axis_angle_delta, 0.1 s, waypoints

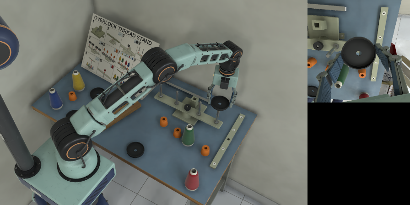R 639 -255 933, 0 0 -100, 35 -94 0, 79. Base. Camera -353 -582 2083, 54 37 -75, 56 -83 -1

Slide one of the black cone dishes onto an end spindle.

position: -1.5 -0.6 -0.3; rotation: 0.94 0.32 -0.08 0.3; gripper: 7.5
base: 0.0 0.0 0.0
